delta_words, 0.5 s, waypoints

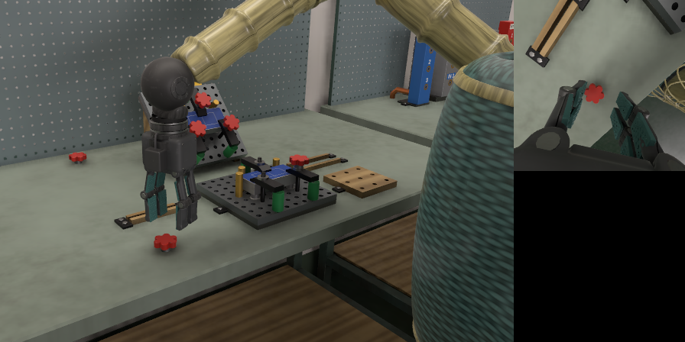R -139 414 859, 0 100 -1, 89 0 -46, 53. Base. Camera 489, 1 36 93, 100 -3 0

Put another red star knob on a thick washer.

R left 7 down 16 near 7 ccw 3 B500500500
